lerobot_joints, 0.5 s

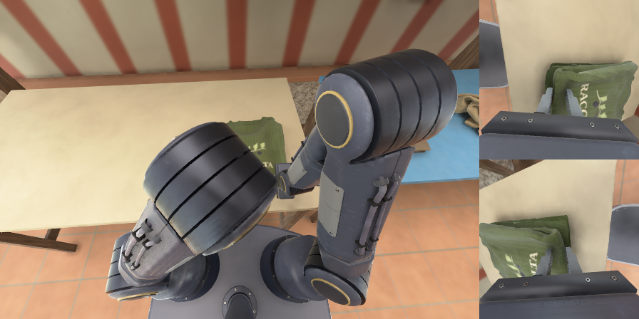R joints -53 38 -41 145 4 -14 -80, 342 -139 82, 42 3 -91, -91 -6 -42, 26. L joints -79 52 -39 134 -42 3 4, 333 22 82, 42 3 -91, 91 5 42, 26. Torso joints 533. Base. Camera 40 0 732, 52 0 -86, 1 -100 0
{"right_j1.pos": -52.9, "right_j2.pos": 38.4, "right_j3.pos": -41.1, "right_j4.pos": 145.4, "right_j5.pos": 4.3, "right_j6.pos": -14.2, "right_j7.pos": -79.9, "right_grip.pos": 23, "left_j1.pos": -79.4, "left_j2.pos": 52.3, "left_j3.pos": -39.5, "left_j4.pos": 133.6, "left_j5.pos": -42.3, "left_j6.pos": 3.3, "left_j7.pos": 3.5, "left_grip.pos": 23, "t1.pos": 533.4, "forward.pos": 0.0, "left.pos": 0.0, "turn_left.pos": 0.0}

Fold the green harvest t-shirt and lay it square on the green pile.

{"right_j1.pos": -55.3, "right_j2.pos": 36.2, "right_j3.pos": -43.0, "right_j4.pos": 145.6, "right_j5.pos": 4.5, "right_j6.pos": -10.5, "right_j7.pos": -80.4, "right_grip.pos": 38, "left_j1.pos": -77.3, "left_j2.pos": 48.4, "left_j3.pos": -36.3, "left_j4.pos": 133.6, "left_j5.pos": -42.4, "left_j6.pos": 7.5, "left_j7.pos": 2.2, "left_grip.pos": 38, "t1.pos": 533.5, "forward.pos": 0.0, "left.pos": 0.0, "turn_left.pos": 0.0}
